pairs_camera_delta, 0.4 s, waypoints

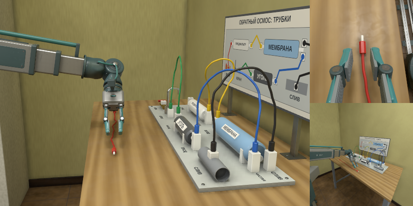R -130 85 973, 9 87 -48, -99 3 -13, 27. Base. Camera 1209, 1 -97 -22

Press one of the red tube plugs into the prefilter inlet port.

position x=-1 y=+13 z=-5 rotation rx=-1.0 ry=-0.4 rz=-0.1 | base forward=+0 left=+0 turn_left=+0.0
